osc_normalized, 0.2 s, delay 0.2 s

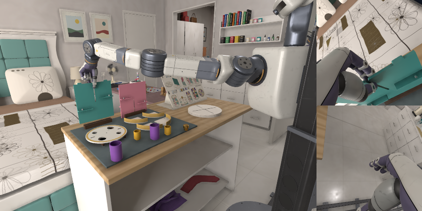R 371 -389 302, 0 0 -100, 100 0 0, 96, tips 15 -12 123, 21 106 124, 4 106 125, -13 107 122, -28 104 102. L 418 843 237, 0 0 -100, -86 -50 0, 0, tips 15 -37 124, 24 -52 126, 6 -52 124, -10 -42 56, -22 -42 51. Base. Camera -580 678 403, 94 -18 -29, -19 -98 -3

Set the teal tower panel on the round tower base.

[0.000, 0.000, 0.000, 0.000, 0.000, 0.000, -1.00, 0.000, 0.000, 0.000, 0.000, 0.000, 0.000, 0.000, 0.000, 0.000, 0.000, 0.000, 0.000, 0.000, 0.000, 0.000, 0.004, -0.034, 0.186, -0.006, -0.012, -0.102, 1.00, 0.000, 0.000, 0.000, 0.000, 0.000, 0.000, 0.000, 0.000, 0.000, 0.000, 0.000, 0.000, 0.000, 0.000, 0.000, 0.000, 0.000, 0.000]
